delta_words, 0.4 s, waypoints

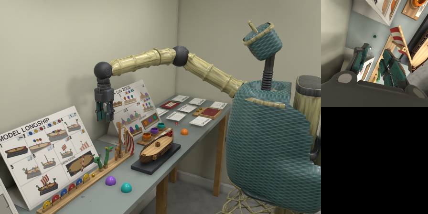R -257 557 1430, 1 100 0, 91 -1 -41, 40. Base. Camera 756, 1 33 94, 100 -2 0

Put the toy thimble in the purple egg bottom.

R left 24 down 128 near 20 tipaway 0 B500500500
